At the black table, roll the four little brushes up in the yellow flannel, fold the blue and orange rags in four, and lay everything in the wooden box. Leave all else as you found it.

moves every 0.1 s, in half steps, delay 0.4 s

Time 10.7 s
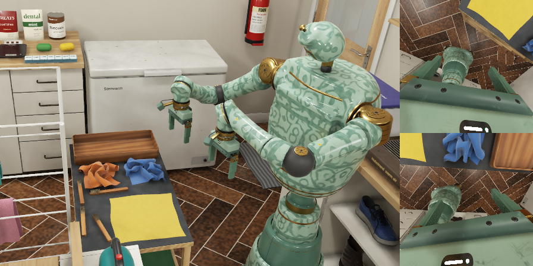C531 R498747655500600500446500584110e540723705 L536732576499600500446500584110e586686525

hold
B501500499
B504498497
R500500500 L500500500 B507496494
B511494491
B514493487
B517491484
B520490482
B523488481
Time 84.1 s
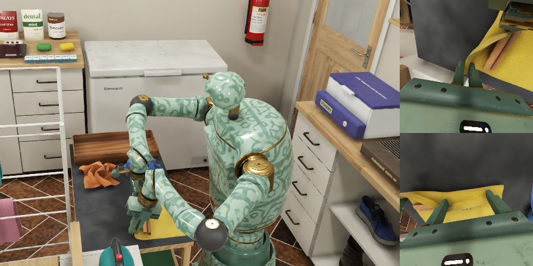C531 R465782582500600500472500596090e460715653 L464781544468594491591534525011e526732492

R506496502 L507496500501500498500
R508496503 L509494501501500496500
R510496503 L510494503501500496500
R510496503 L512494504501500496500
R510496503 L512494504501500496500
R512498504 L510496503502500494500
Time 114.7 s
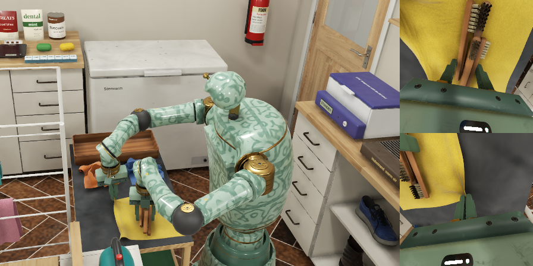C531 R441783592508600503404509472002e458735659 L472787569500600500600500507044e509731506

L499498502500496500500
L495498504500492500500
L492498504499488502505
L490498503499486502500
L489498505500484500500
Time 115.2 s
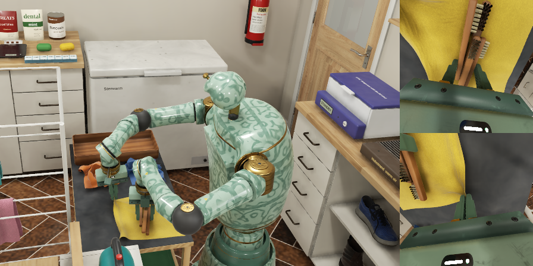C531 R441783592508600503404509473002e458735659 L472786568501600500600499508039e508730506

L491498506500484500500
L492498504500486500500
L494498501500490500500
L497500500500494500500
L499500502
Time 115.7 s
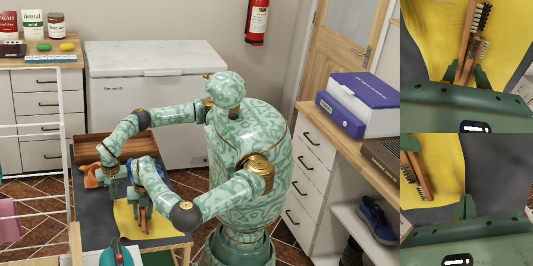C531 R441783592508600503404509473002e458735659 L470786569500600500598500519039e507729508

L500502503
L502502501
L502502501
hold
hold
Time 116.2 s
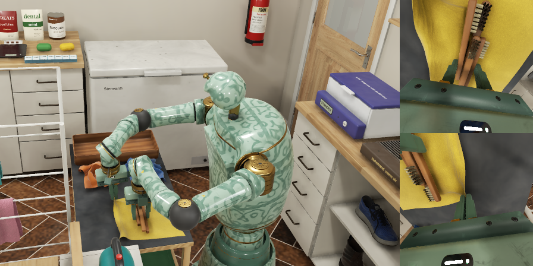C531 R441783592508600503404509472002e458735659 L468786570500600500596500527039e506729509

hold
hold
hold
hold
hold
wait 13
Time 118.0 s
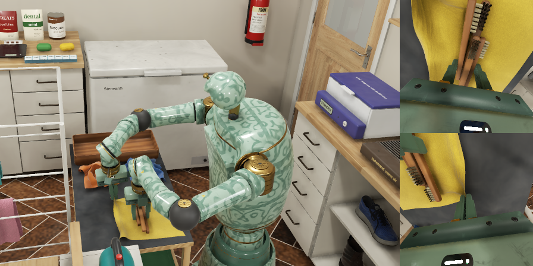C531 R441783592508600503404509473002e458735659 L468787570500600500596500527039e506729509

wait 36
L501500498500500500511
hold
hold
hold
hold
hold
hold
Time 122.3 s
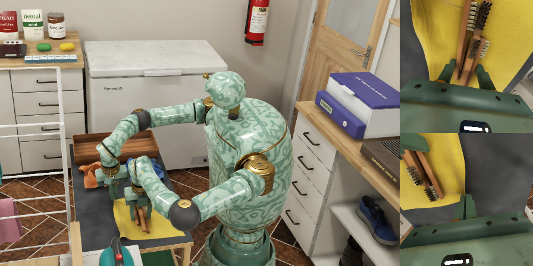C531 R441783592508600503404509472002e458735659 L468787570501600500596499527050e506729509

hold
L502490501
L500478500
L500470497
L500468497e501486498
L500474497
L500482497
L495490489
L491494481
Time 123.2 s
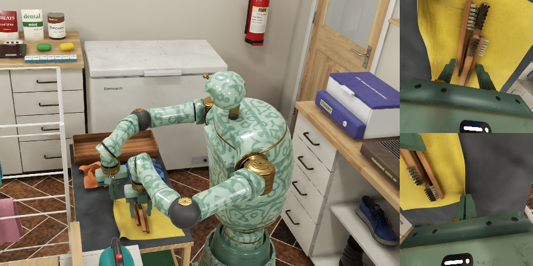C531 R441783592508600503404509473002e458735659 L468783570500600500596499527050e506726509

L484498471
L478500462501500498500
L475500455
L473500451500500497500
L472498453500500497500
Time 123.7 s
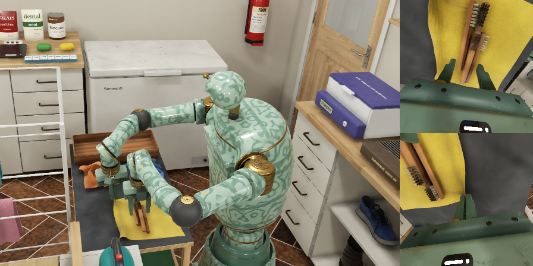C531 R441783592508600503404509472002e458735659 L466779566501600500596499527050e508725507

L474498457
L478500465
L485500472500500500500
L492498487
L498498496
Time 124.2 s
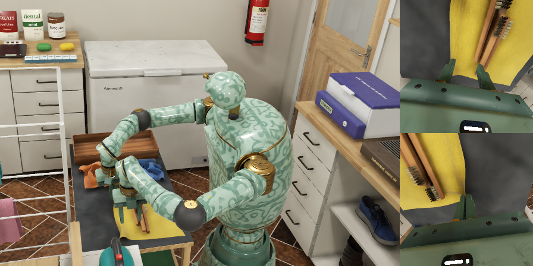C531 R441783592508600503404509472002e458735659 L459779554503600501596497527050e510726504

hold
hold
L500504500501500498483
L498508496
L497512493
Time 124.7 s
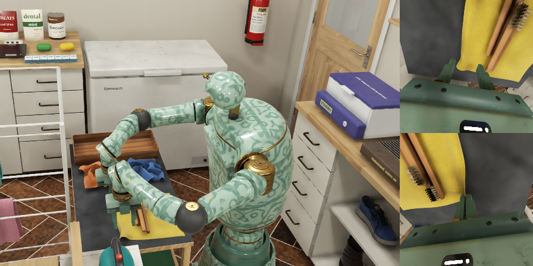C531 R441783592508600503404509473002e458735659 L456779549503600501596496527050e511727504

L497514493500500497500
L497516493
L497516493
L497516493
L498514496
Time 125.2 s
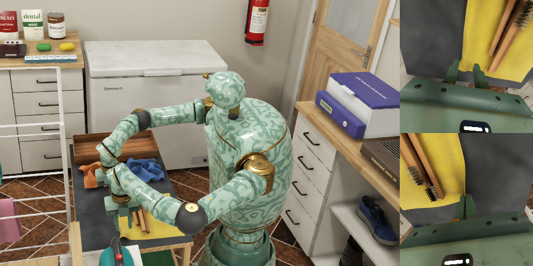C531 R441783592508600503404509472002e458735659 L456781548504600502596495527033e511728504

L500512497501500498500
L500510500
L500510500
L500508500
L501506498
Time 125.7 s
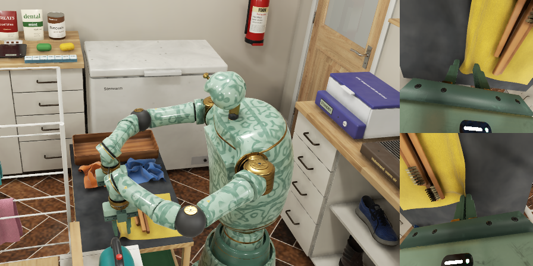C531 R441783592508600503404509472002e458735659 L455786547506600502596494527033e510731504

L501506498
hold
hold
hold
L503506500500500500493
